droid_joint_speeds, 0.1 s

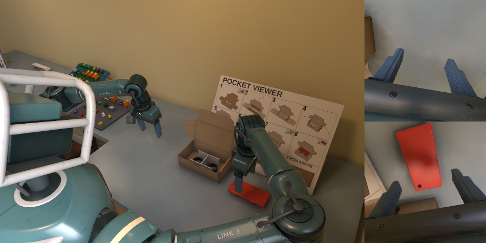R joints 108 49 -105 96 -79 88 -45, 482 -254 75, 0 -1 -100, -100 -1 0, 84. L joints 98 37 -84 102 -89 96 -113, 476 136 109, 14 -1 -99, -3 100 -1, 69. Torso joints 253. Base. Camera -78 -476 744, 62 51 -60, 59 -80 -7

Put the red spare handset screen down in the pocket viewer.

[-0.17, 0.08, -0.07, 0.00, -0.15, -0.17, -0.08, 0.23, 0.00, 0.02, 0.00, 0.01, 0.00, 0.00, 0.00, 0.37, 0.000, 0.000, 0.000, 0.00]
